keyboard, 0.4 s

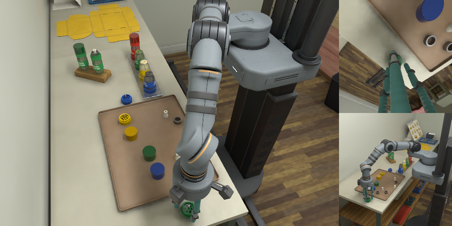R 56 735 334, 0 100 0, -31 -1 95, 56. Base. Camera 766, 0 71 70, 100 0 0

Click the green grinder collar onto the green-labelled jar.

> x39
